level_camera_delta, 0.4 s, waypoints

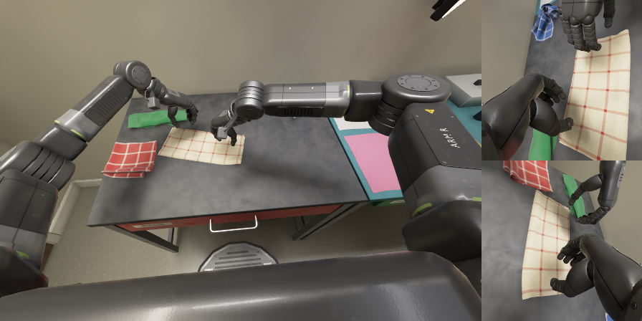R -49 489 403, 10 99 1, -83 8 55, 38, tips 15 21 124, 21 74 125, 4 74 125, -13 74 122, -28 76 109. L -207 485 481, -9 99 -5, -86 -10 -50, 38, tips 15 -20 125, 21 -73 125, 4 -74 125, -12 -74 122, -27 -76 109. Base. Head -5 56. Camera 1410, 0 84 55, 100 0 0

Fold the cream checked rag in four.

R428531484507461507500t500500500i500500500m500500500r500500500l500500500 L556530502508557490501t500500500i499500500m500500500r500500500l500500500 B500500500 E501500
